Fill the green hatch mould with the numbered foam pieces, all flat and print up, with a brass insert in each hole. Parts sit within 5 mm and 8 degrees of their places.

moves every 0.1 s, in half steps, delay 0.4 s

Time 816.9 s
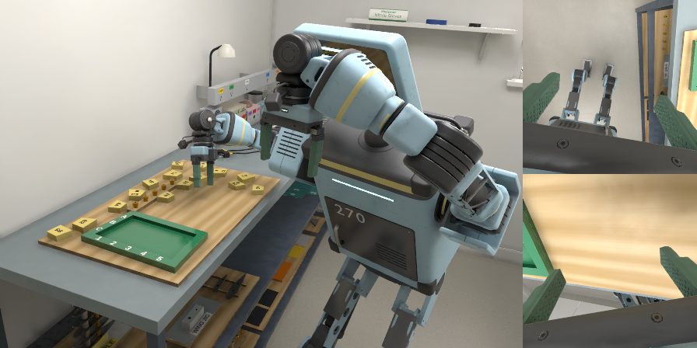C522 R461647583507594468528529591110e519623631 L517575449499600500426499568110e579556420

R546494580518526499500e568470502
R544490572518522499500
R540488559516520499500
R534488550514518500500
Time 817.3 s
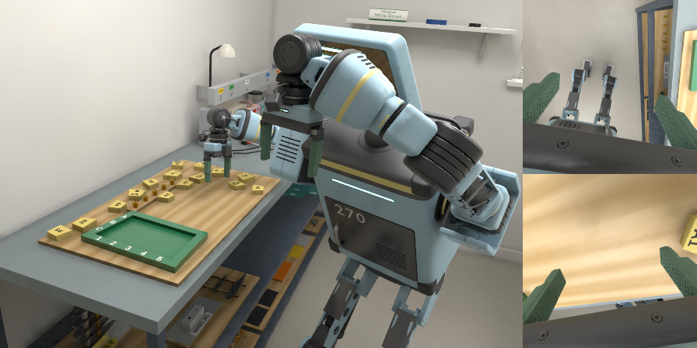C522 R470648602502598479549517586110e538619634 L517575449499600500426499568110e579556420

R530488540513514499500e535476497
R525488532510510499500
R518492522506506500500
R510496513503504500500
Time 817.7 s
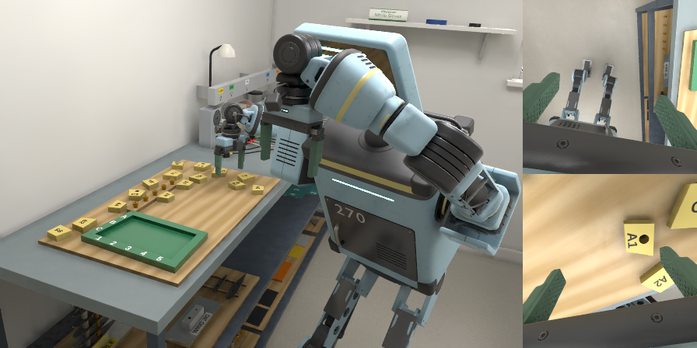C522 R480646619500600493565505576110e551614634 L517575449499600500426499568110e579556420

R503498506501502499500
hold
hold
hold
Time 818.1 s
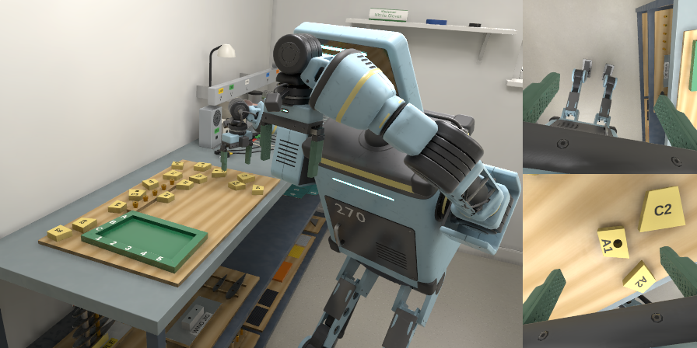C522 R485644625499600499570501572110e558610633 L517575449499600500426499568110e579556419

R500514500500500500460
R500528500500500500460
R503540500500502500460
R503546500500502500467
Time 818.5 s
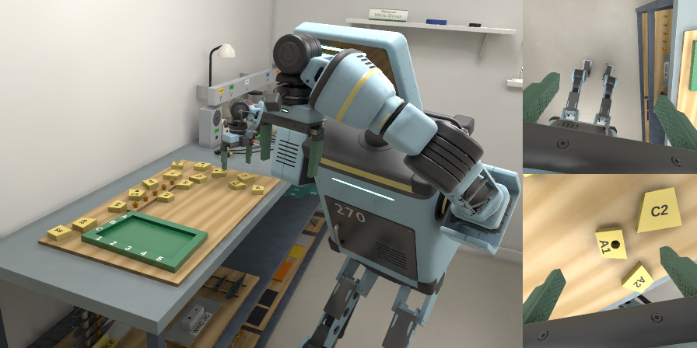C522 R485643625500600500570500571110e558610633 L517575449499600500426499568110e579556419

R503544500
R501532501
R500516500
R500506500
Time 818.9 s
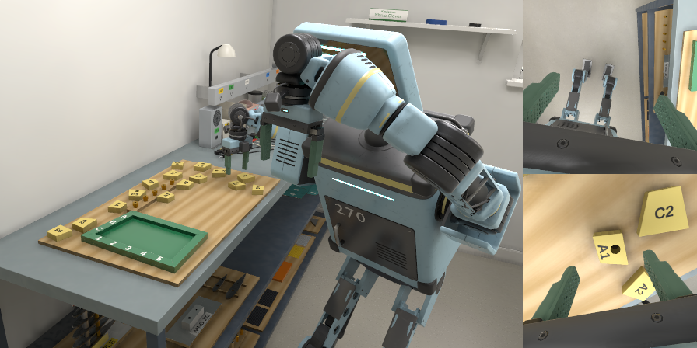C522 R485650625500600500571500571067e559612632 L517575449499600500426499568110e580556419

hold
hold
R500510500501500501497
R500520500501500501496
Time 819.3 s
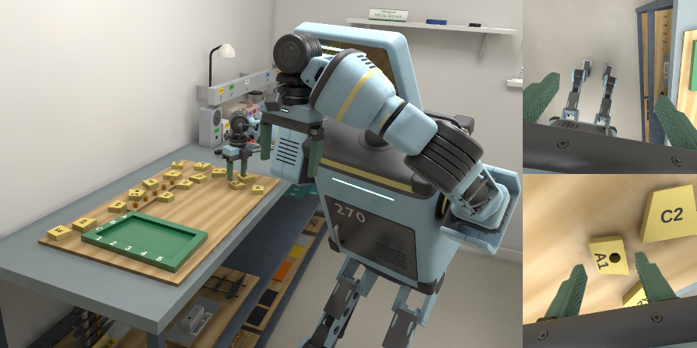C522 R486656626500600500571500571056e560615631 L517575449499600500426499568110e580556419

R500524500
R500524500500500500497
R500518500
R500510500500502500497
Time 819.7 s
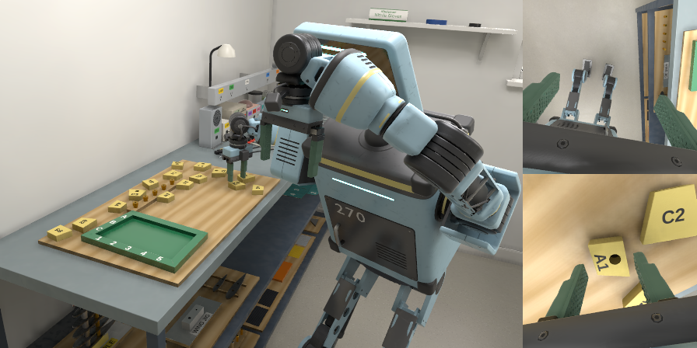C522 R486657626500600500571500571052e561616631 L517575449499600500426499568110e580556419

R500504500
R500502500500500500497
R500502500
R500502500500500500497
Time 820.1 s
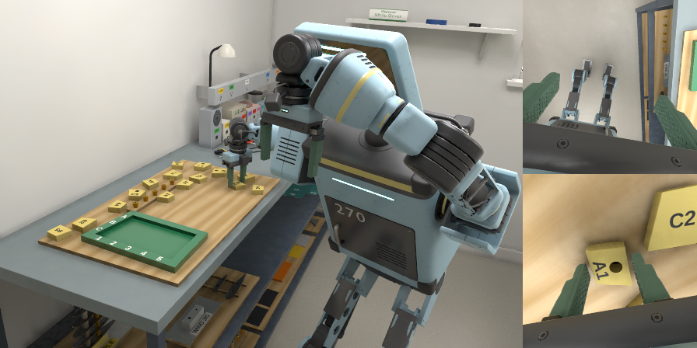C522 R486662625500600500571500571045e561618631 L517575449499600500426499568110e580556419

R500500500
hold
R500500500499500499497
hold
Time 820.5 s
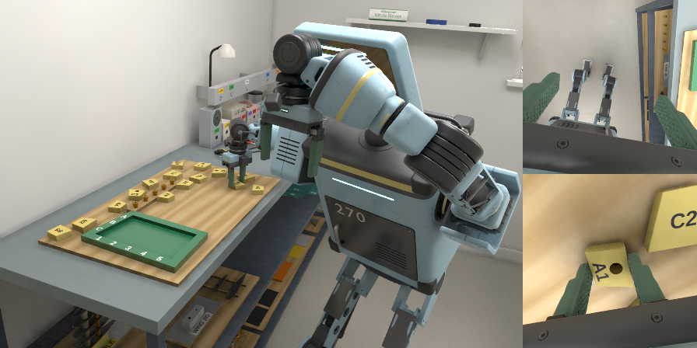C522 R485662625499600500571500571041e561618630 L517575449499600500426499568110e580556419

R500500500500500500496
R500500500500500500509
R500500500500500500497
hold
hold
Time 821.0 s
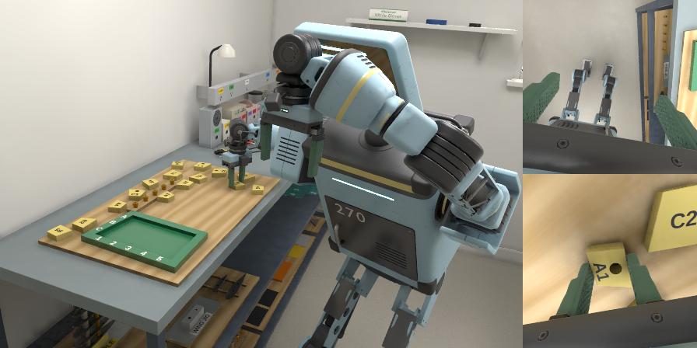C522 R486662625500600500571500570038e561618631 L517575449499600500426499568110e580556419

hold
hold
R500490500
R500476500
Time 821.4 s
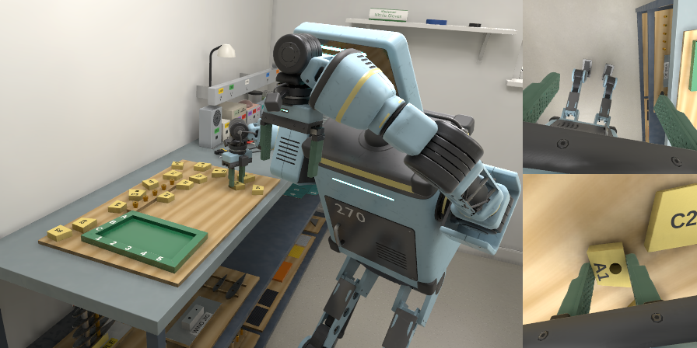C522 R485662625500600500571500570037e561618631 L517575449499600500426499568110e580556419

R499466499
R496462496
R483462483500498500500
R468466464500494500500
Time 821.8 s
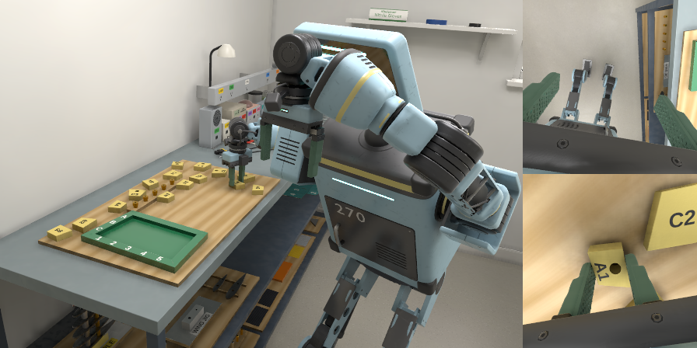C522 R486661625500600500571500570035e561617631 L517575449499600500426499568110e580556419

R448476442500492500500e432498515
R431488425500490500500e408498513
R419496412500490500500e389492511
R415500405500490500500e381490503
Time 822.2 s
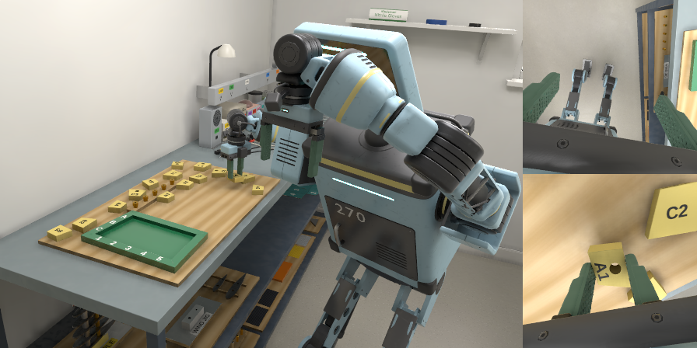C522 R483653623500600500570500571035e559614632 L517575449499600500426499568110e580556419

R415500405500488500500
R416500406500488500500
R415498405500488500500
R415500405499488501500
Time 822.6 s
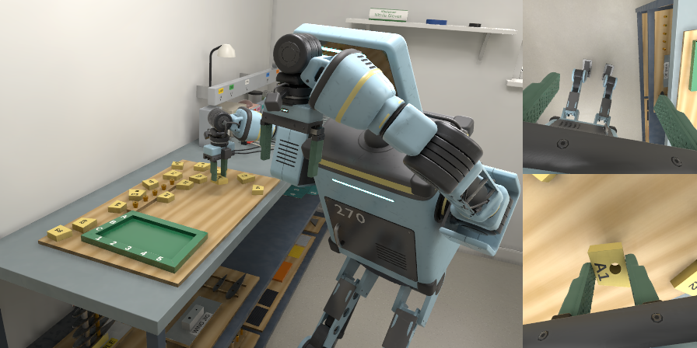C522 R468650606500600500565500576035e540612635 L517575449499600500426499568110e579556420

R415500405499488501500
R415498407501488501500
R413498406501488501500
R415500405499490501500
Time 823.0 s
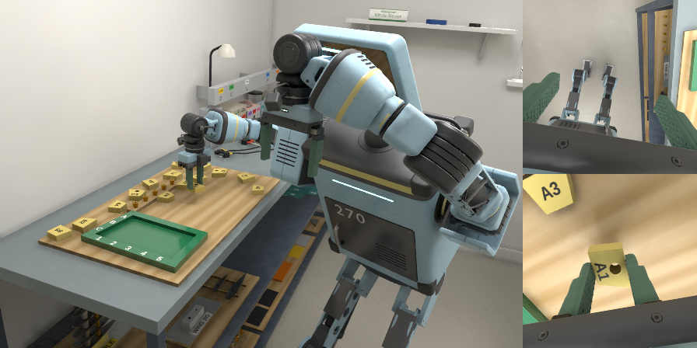C522 R449650585501600500558499582035e512610631 L517575449499600500426499568110e579556420

R416502406499490501500
R417504410500488503500
R430508423500490503500
R446512441499492501500
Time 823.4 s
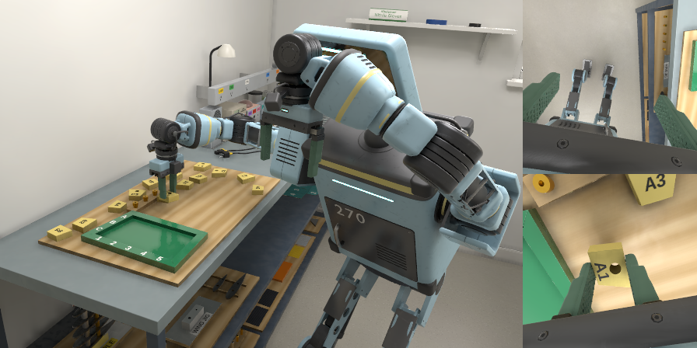C522 R430650565501600500550499586035e488605619 L517575449499600500426499568110e579556420

R467514465
R482512484
R493506496
hold
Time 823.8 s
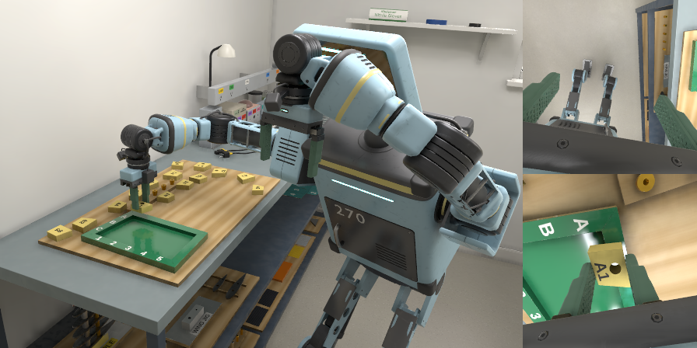C522 R414652546500600500544500590035e470600601 L517575449499600500426499568110e579556420

R500500500
hold
hold
R501502501500498500500
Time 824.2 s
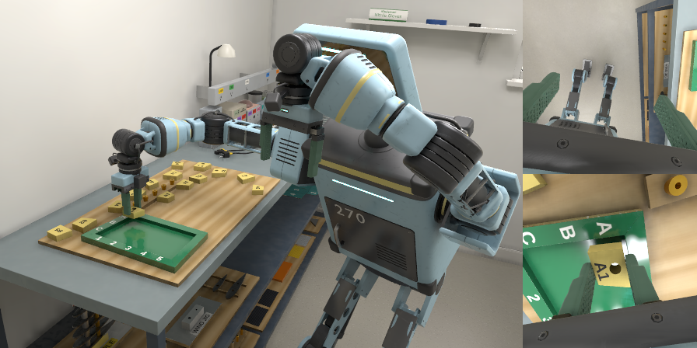C522 R410654543500600500543500590035e466599595 L517575449499600500426499568110e579556420

R501506501
R501510501
R500512500
R500516500
R500520500
R503522503
R503520506
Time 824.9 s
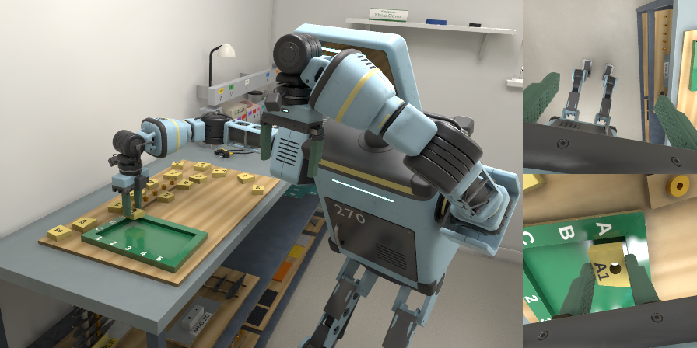C522 R411655543500600500542500591035e467599595 L517575449499600500426499568110e579556420

R501512504
R500506503500500500513
R500502500
hold
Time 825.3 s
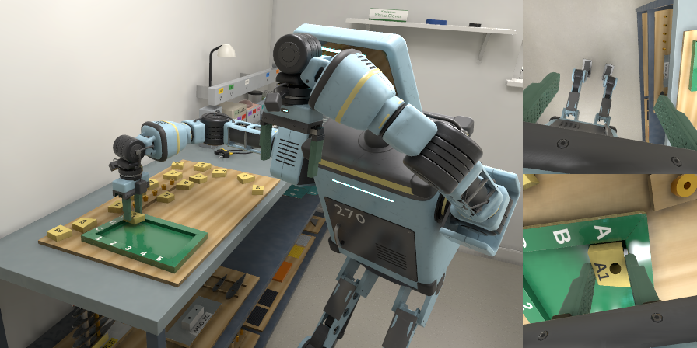C522 R411659543500600500542500591035e467600596 L517575449499600500426499568110e579556420

hold
hold
hold
hold
hold
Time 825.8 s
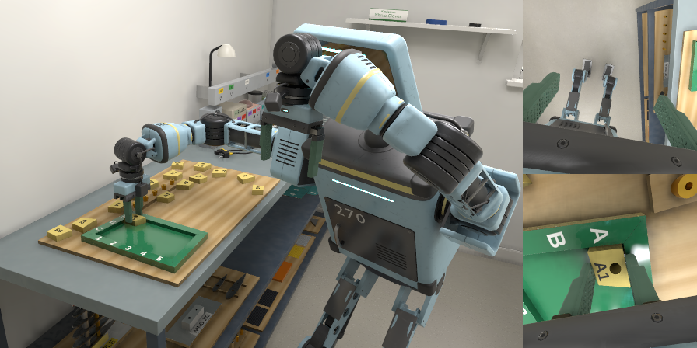C522 R411661544500600500542500591035e467600596 L517575449499600500426499568110e579556420

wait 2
R500488500
R501478501
R506470506500502500500
R512468513500504500507
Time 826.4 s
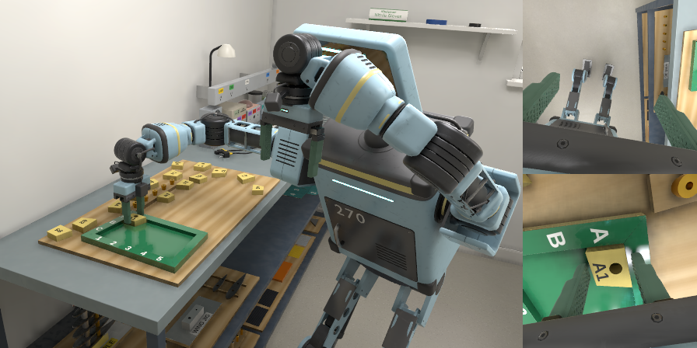C522 R411661544500600500542500591048e467600596 L517575449499600500426499568110e579556420

R530470532500512500500
R551476554501520499500
R572488572501528499500
R587496583500534500500
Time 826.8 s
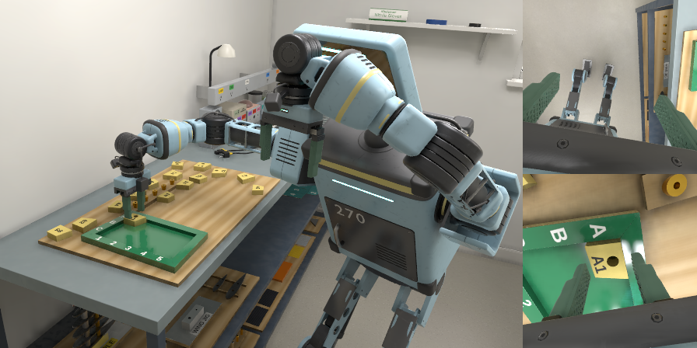C522 R412656545500600500543500590048e467600597 L517575449499600500426499568110e579556420

R594500587500538500500
R598502589500538497500
R600502587500536497500
R603502585501538499500e616526558
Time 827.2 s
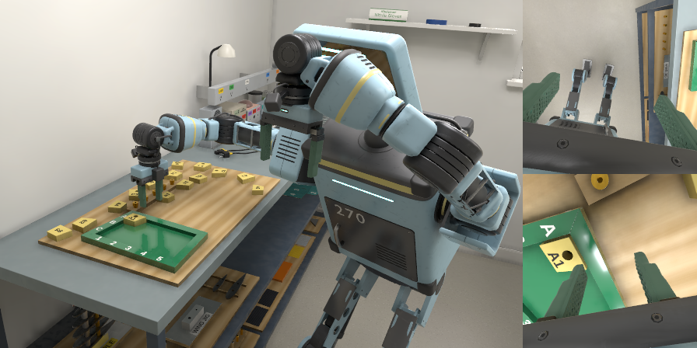C522 R424652557500600500557500582055e476603608 L517575449499600500426499568110e579556420

R603502582500538500500e626512551
R604500580499536499500e632512540
R607502580500538497500e641496532
R608502579500538497500e644490518
